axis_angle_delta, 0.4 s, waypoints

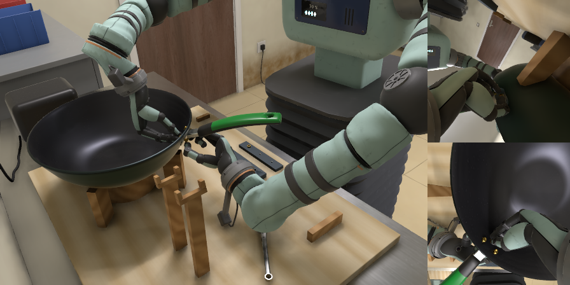R 497 -48 1006, -51 72 -46, 30 -36 -88, 0, tips 11 38 103, 18 44 105, 4 44 105. L 485 -34 996, 53 -78 34, 84 52 -12, 3, tips 15 -28 90, 15 -50 92, 5 -36 62. Base. Camera 831 484 1397, -52 -65 -56, -75 66 -7

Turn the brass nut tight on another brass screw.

right position: -0.1 0.2 -0.1; rotation: -0.84 0.11 0.54 0.1; thumb: 0.2 0.4 -0.1; index: -0.1 -0.3 -0.1; middle: 0.0 -0.1 -0.1
left position: -0.1 0.0 0.0; rotation: 0.24 -0.80 0.55 1.8; gripper: 0.0; thumb: 0.0 0.2 0.0; index: 0.1 0.8 -0.1; middle: 0.0 0.0 -0.1
base: 0.0 0.0 0.0
